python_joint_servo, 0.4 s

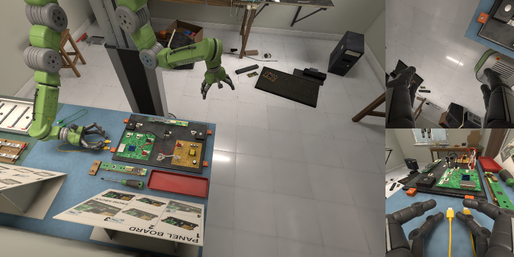R joints 4 13 26 14 96 -108 -6, 417 0 34, -22 90 -39, 97 23 0, 44, tips 18 -30 130, 18 30 131, -18 20 147, -18 -20 146. L joints 72 -20 30 110 42 -143 90, 127 524 175, -17 20 -96, 34 -90 -25, 126, tips 18 74 147, 18 -74 147, -18 -74 147, -18 74 147. Torso joints 812. Base. Camera 799 501 825, -55 -8 -83, -16 99 1
right.servo_j([0.072, 0.223, 0.458, 0.238, 1.678, -1.892, -0.106])
right.gripper.move(0.044)
right.move_thumb(0.018, -0.030, 0.130)
right.move_index(0.018, 0.030, 0.131)
right.move_middle(-0.018, 0.020, 0.147)
right.move_ring(-0.018, -0.020, 0.146)
left.servo_j([1.260, -0.355, 0.522, 1.911, 0.737, -2.494, 1.564])
left.gripper.move(0.126)
left.move_thumb(0.018, 0.074, 0.147)
left.move_index(0.018, -0.074, 0.147)
left.move_middle(-0.018, -0.074, 0.147)
left.move_ring(-0.018, 0.074, 0.147)
torso.move(0.812)
base.move(0.000, 0.000, 0.000)

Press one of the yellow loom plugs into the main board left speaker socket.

right.servo_j([0.060, 0.252, 0.408, 0.237, 1.670, -1.860, -0.134])
right.move_index(0.018, 0.030, 0.130)
right.move_middle(-0.018, 0.019, 0.147)
